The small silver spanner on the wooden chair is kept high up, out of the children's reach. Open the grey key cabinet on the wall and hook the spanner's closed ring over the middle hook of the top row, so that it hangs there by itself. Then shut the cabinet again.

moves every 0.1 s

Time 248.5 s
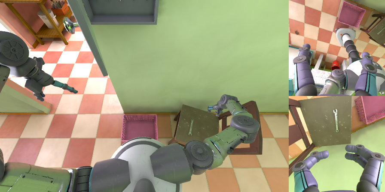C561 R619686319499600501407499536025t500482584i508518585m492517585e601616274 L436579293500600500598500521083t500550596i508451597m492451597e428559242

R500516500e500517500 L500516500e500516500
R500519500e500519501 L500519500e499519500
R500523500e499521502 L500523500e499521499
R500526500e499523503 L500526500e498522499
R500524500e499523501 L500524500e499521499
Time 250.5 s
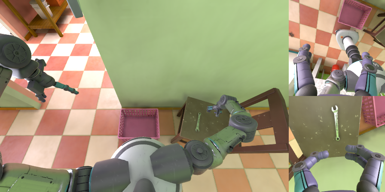C561 R619688319499600501407499536025t500482584i508518585m492517585e600617275 L436581293500600500598500521083t500550596i508451597m492451597e427559242

R500520499e500521499 L500519500e500521500
R499519500e501520499 L500519500e500520500
R500520500e500520500 L500521500e500520500
R500520500e500520500 L500520500e500521500
R500521500e500521500 L499520500e500521500
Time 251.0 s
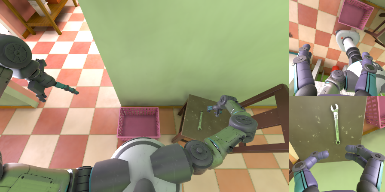C561 R619688319499600501407499536025t500482584i508518585m492517585e600617274 L436581293500600500598500521083t500550596i508451597m492451597e427559242

R500520500e500520500 L499520499e500520500
R500520500e500520500 L500520499e500520500
R500520500e500520500 L500520500e500521500
R500521500e500521500 L500521500e500521500
R500520500e500521499 L500521500e500521500
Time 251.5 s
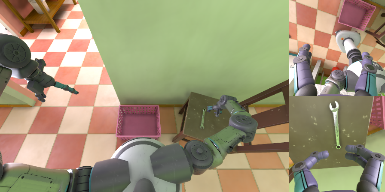C561 R619688319499600501407499536025t500482584i508518585m492517585e600617275 L436581293500600500598500521083t500550596i508451597m492451597e427559242

R500520499e500521499 L500521500e500521500
R500520499e500521500 L500520500e500521500
R500520500e500521500 L500520500e500521500
R500521500e500521501 L500521500e500521500
R500521500e500521500 L500520500e500521500
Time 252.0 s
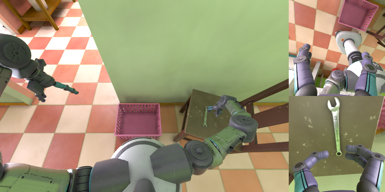C561 R619688319499600500407499536025t500482584i508518585m492517585e600617274 L436581293500600500598500521083t500550596i508451597m492451597e427559242

R500519500e500520499 L500519500e501520500
R500516500e501519498 L500517500e502520501
R500513500e501517498 L500513499e502519501
R500510500e501512498 L500510499e501513501
R500506500e500507500 L500506500e500507500
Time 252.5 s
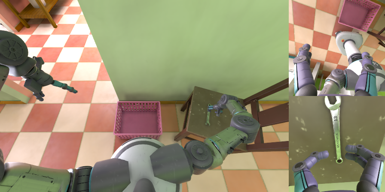C561 R619686319499600501407499536025t500482584i508518585m492517585e601616274 L436579293500600500598500521083t500550596i508451597m492451597e428558242

L500503500
hold
hold
hold
R499511499
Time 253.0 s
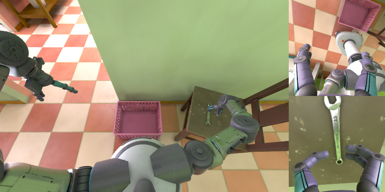C561 R619686319499600501407499536025t500482584i508518585m492517585e601616274 L436579293500600500598500521083t500550596i508451597m492451597e428559242

R498522499500499500500
R498526499
R498524499
R499520499
R500515500
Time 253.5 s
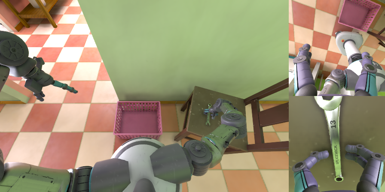C561 R618698318499600500406499535025t500482584i508518585m492517585e597622279 L436579293500600500598500521083t500550596i508451597m492451597e428559242

R500508500
hold
Rm500501500
hold
Rt500502500i500499500m500498500
Rt500505500i500495500m500495500
Rt500505501
Rm500495501
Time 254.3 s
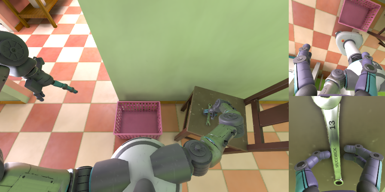C561 R618700318499600501406499535018t500485583i508515584m492514584e596624280 L436579293500600500598500521083t500550596i508451597m492451597e428559242

Ri500495501m500495501
Rt500502500m500495500
Rt500502500i500495500m500495500
Rt500503500i500495500m500495500
Rt500498500i500495500m500501500
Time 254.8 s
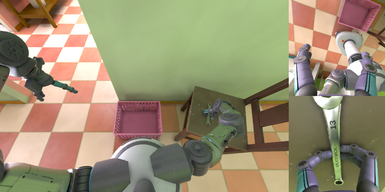C561 R618699319499600501406499535011t500487584i508510585m492509585e596624280 L436579293500600500598500521083t500550596i508451597m492451597e428559242

Rt500502499i500498499m500498499
Rt500507496i500496497m500495497
Rt500512493i500493495m500491495
Rt500511493i500492495m500491495
Rt500511494i500491495m500490495
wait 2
R500497500m500490494
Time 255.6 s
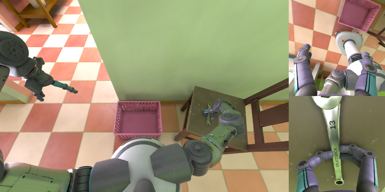C561 R619699318499600501406499535008t500489583i508508584m492508584e596624280 L436579293500600500598500521083t500550596i508451597m492451597e428559242

R500494500
R500490500t500508495i500493496m500492496
R499487500
R500484500t500506495i500497499m500496499
R500481500t500503497i500500501m500499500
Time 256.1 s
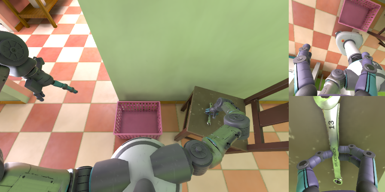C561 R618694318499600501406499535007t500488585i508507583m492507584e598620277 L436579293500600500598500521083t500550596i508451597m492451597e428559242

R500478500
R500478500t500504497
R500486500
hold
R500499500
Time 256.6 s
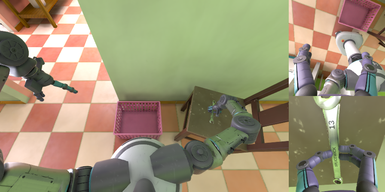C561 R618686318499600501406499535009t500488584i508508585m492507584e601616273 L436579293500600500598500521083t500550596i508451597m492451597e428559242

hold
R499499500
R493495502501499500500
R486491504503499500500
R479486506505498499500
R473482508507497499500
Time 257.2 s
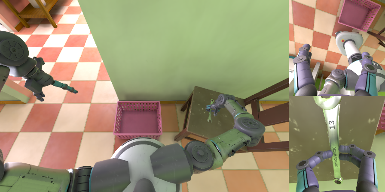C561 R613682320500600505406498533009t500488584i508508585m492507584e602614270 L436579293500600500598500521083t500550596i508451597m492451597e428559242

R466477510509497500500
R461474512510497500500
R458473512510496500500
R457472512510496500500
R456471513511496499500
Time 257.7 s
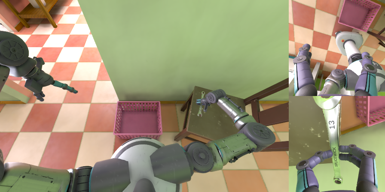C561 R592669327499597522404493526009t500488584i508508585m492507584e604612265 L436579293500600500598500521083t500550596i508451597m492451597e428559242

R456472513511496499500t500505496m500499500
R457472513511496500500
R457471513511496500500
R456472513510496499500
R456472513510496499500
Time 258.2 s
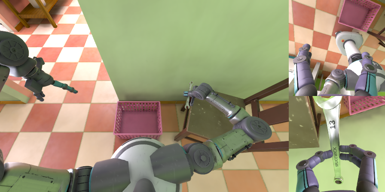C561 R569653335499591541402491517009t500488584i508509585m492508585e602610272 L436579293500600500598500521083t500550596i508451597m492451597e428559242

R457472513511497499500e488498525 Le501500500
R457472512511497499500
R457472512511496499500
R457471513511496498500
R457472513511497498500
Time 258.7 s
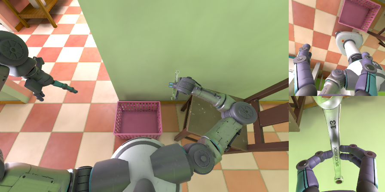C561 R545638342498581559401491509009t500489583i508509585m492509585e593607287 L436579293500600500598500521083t500550596i508451597m492451597e428558242

R457472513511497499500t500504497i500497498m500496498
R457472513510496498500
R457472513510496498500t500505497i500494497m500494497e467490524
R457472513511497498500
R457473512511497498500t500506497m500493496
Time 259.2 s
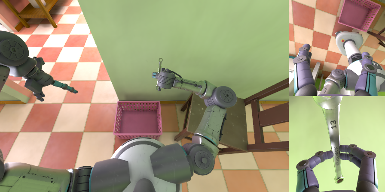C561 R522623350496568574400493501008t500489583i508509585m492509585e575601301 L436579293500600500598500521083t500550596i508451597m492451597e428558242

R457472512511497498500t500507497i500493496m500493496
R457472513511497498500
R457472513511497498500t500507496i500492495m500491495e459491509
R459473512511497498500
R463476511510497498500t500508496i500491494m500490494
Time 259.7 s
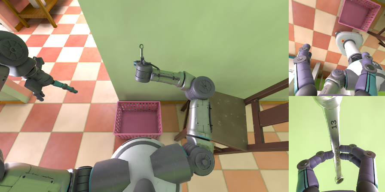C561 R499608357494552585400498495007t500490582i508509586m492508586e554594306 L436579293500600500598500521083t500550596i508451597m492451597e428558242

R468479510508498498500
R475484508506498499500t500508496i500490493m500489492
R482488505505498499500
R490493502503499500500t500509496i500489492m500488492
hold
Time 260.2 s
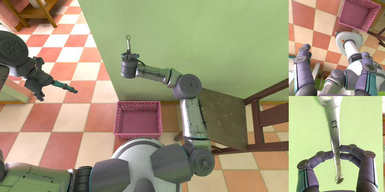C561 R486600361493542590400501492007t500491582i508509586m492508586e542591306 L436579293500600500598500521083t500550596i508451597m492451597e428558242

hold
Ri500488491m500487491
hold
R501498500 L500498500
R500494500e500497501 L500494500e499495500
R500490500e499492501 L500491500e499490500
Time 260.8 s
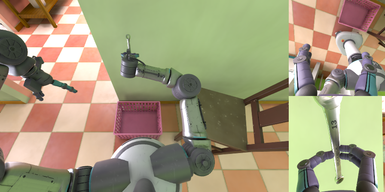C561 R486600361492542590400500492007t500491582i508509586m492508586e542592306 L436579293500600500598500521083t500550596i508451597m492451597e428559243

R500487500e500487500 L500488500e499486500
R500484500e500484500 L500484500e500484500
R500480500t500508497m500487490e500481500 L500480500e500481500
R500477499e500478500 L500477499e501479500
R500474499e499476499 L500474499e502478501
